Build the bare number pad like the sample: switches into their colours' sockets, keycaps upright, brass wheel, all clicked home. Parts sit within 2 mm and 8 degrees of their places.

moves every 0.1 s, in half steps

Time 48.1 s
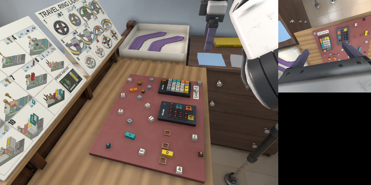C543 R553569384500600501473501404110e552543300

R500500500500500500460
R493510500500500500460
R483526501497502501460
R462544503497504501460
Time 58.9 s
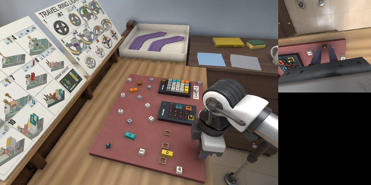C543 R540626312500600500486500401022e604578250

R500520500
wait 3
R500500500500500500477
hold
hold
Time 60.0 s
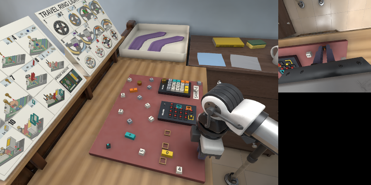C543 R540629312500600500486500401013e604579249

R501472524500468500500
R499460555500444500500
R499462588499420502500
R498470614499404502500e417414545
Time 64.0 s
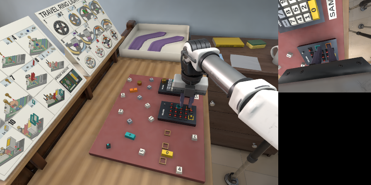C543 R537623360500600500597501476019e563561274

R500530500
hold
hold
R500508500500500500503
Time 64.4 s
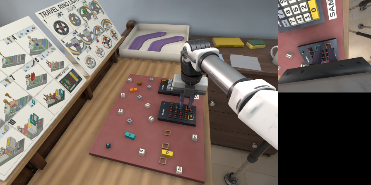C543 R537623360500600500597500475019e562561274

R498488499
R490480493500498500500
R478480486501494503500
R455490474501490503500
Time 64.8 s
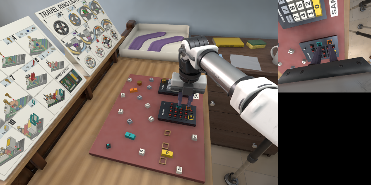C543 R534620358500600500598500478023e563560274

R431494463500486500500
R405496451500482500500
R389496440500480500500
R379498433500480500500
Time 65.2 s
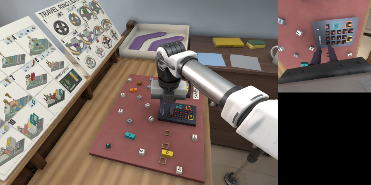C543 R514619347501600500600499491023e564562272

R375500431499480502500
R375502431499480502500
R375504431499480502500
R376506434499480502500
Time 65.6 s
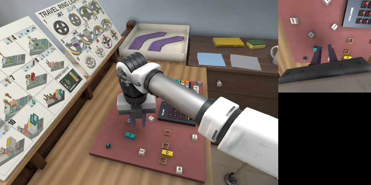C543 R492620335501600500600499503023e559565276

R379506436499480502500
R395506444499482502500
R416508453498484503500
R440512467499488504500
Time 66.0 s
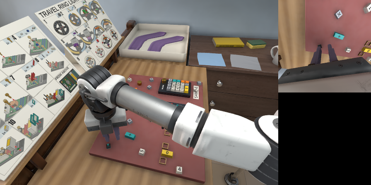C543 R471622323501600500599499516023e551569283

R462512482501492503500
R481508492499496502500
hold
hold
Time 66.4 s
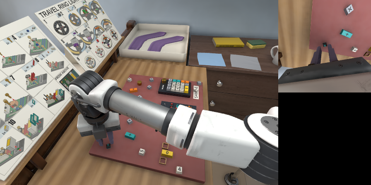C543 R466623321500600500598500520023e548570286

hold
R501510503500498500500
R501520503
R501528503500498500500
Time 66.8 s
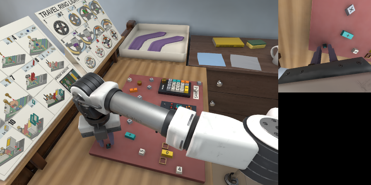C543 R466626321500600500598500521023e548571286

R500528500
R502518501
hold
R500500500
hold
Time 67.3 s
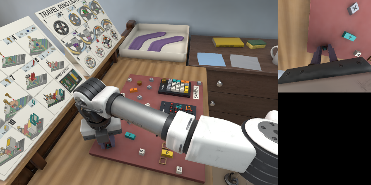C543 R466629321500600500598500521023e548573285

R500500500500500500477
hold
hold
hold
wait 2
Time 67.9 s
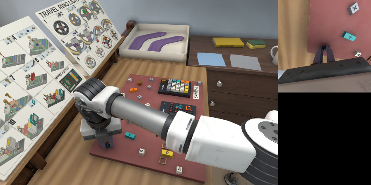C543 R466629321500600500598500521013e548573285

R502498501
R508488506500502500500
R520476513500506500500
R543470526500510500500
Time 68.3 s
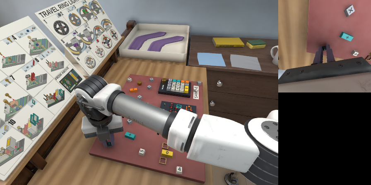C543 R468627322500600500598500520013e549571284

R565474539501514498500
R585478552501518498500
R600480562501520498500
R612484570501520498500
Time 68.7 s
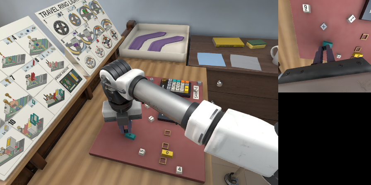C543 R484621332499600500600501508013e556566278

R616488570501520498500
R615492572501520498500
R614494571501520498500
R614496571499520497500
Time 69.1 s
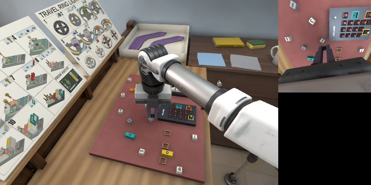C543 R507619347499600500600501494013e561563275

R610500569499522497500
R597504560501520498500
R578506549501518498500
R554508534501514498500
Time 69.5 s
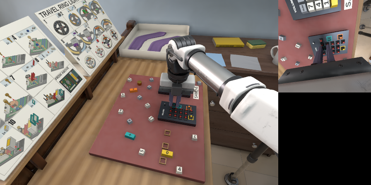C543 R527620359499600500598501480013e561560276

R533512522501508498500
R515518510501504498500
R505522503
R500516500
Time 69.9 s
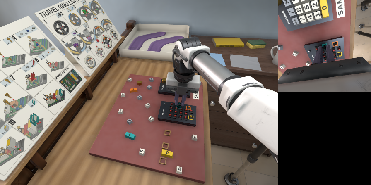C543 R531623362500600500597500475013e559562277

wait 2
R500500500
hold
R500502500
hold
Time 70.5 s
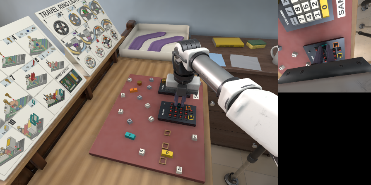C543 R531624362500600500597500475013e559562276

R500504500
R500506500
R500508500
R500506500
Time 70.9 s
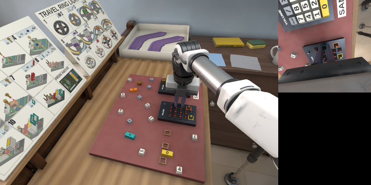C543 R531625362500600500597500476013e559563276

R500504500
hold
hold
R500500500500500500510
R500500500500500500507
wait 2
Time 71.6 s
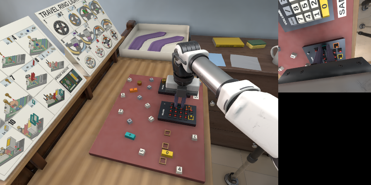C543 R531625362500600500597500475013e559563276

hold
hold
R500494500
R501482498
R508476496
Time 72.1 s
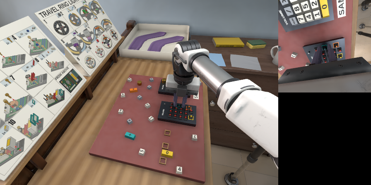C543 R531625362500600500597500475020e559562276

R519484493
R521498494
R512506496
R504516498
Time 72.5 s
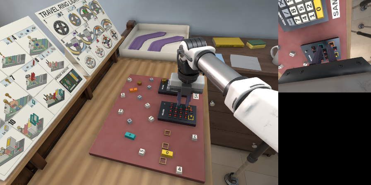C543 R534622361500600500597500476020e561561275

R500528500
R500530500
R500530500
hold
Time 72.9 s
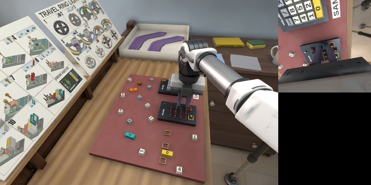C543 R535623361498600501597502476019e561562275

hold
R500506500498500496524
R499486497
R492480483
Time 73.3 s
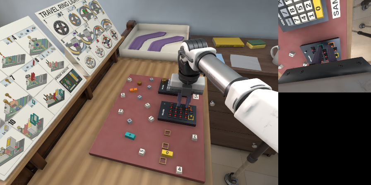C543 R534623361499600500597501475020e562561275

R485480461501502498500
R470488427
R455494398
R447500378498502499500
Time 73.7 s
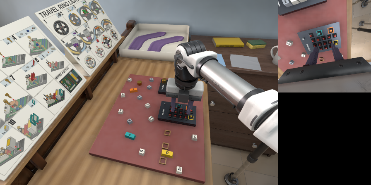C543 R530620350500600500597500475043e570564267

R446506372
R446510372500502500500
R450512380500502500500
R462516410
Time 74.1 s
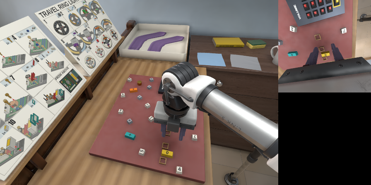C543 R518621321500600501596500473043e582570258

R474520442
R487514472
hold
hold
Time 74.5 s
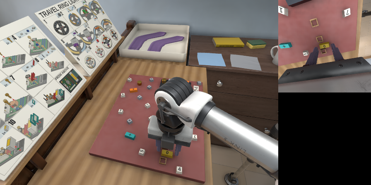C543 R515624313500600500596500473043e584572257

hold
hold
R499510502
R499518502
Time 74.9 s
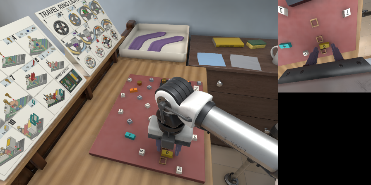C543 R515625313500600500596500473043e584572257

R499524502
R500524500
R500516500
hold
